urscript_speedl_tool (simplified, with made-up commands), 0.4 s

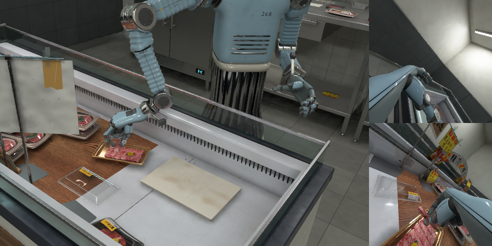R -205 784 1171, -5 100 4, -98 -4 -20, 0, tips 18 74 126, 16 105 128, 6 64 80, -9 63 63, -21 61 55. L 394 553 1162, -86 3 -51, -51 -2 86, 108, tips 16 -23 126, 25 -155 127, 7 -155 127, -11 -156 122, -28 -156 103. Camera 865, 3 50 86, 100 -6 0

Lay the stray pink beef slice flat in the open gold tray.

right: speedl(in_tool([-0.122, 0.103, 0.036, 0.03, -0.01, 0.43]), a=5)
right: rq_move(255)
right: set_thumb([0.000, 0.000, 0.000])
right: set_index([0.000, 0.000, 0.000])
right: set_middle([0.000, 0.000, 0.000])
right: set_ring([0.000, 0.000, 0.000])
right: set_little([0.000, 0.000, 0.000])
left: speedl(in_tool([0.000, 0.000, 0.000, 0.00, 0.00, 0.00]), a=5)
left: rq_move(0)
left: set_thumb([0.000, 0.000, 0.000])
left: set_index([0.000, 0.000, 0.000])
left: set_middle([0.000, 0.000, 0.000])
left: set_ring([0.000, 0.000, 0.000])
left: set_little([0.000, 0.000, 0.000])
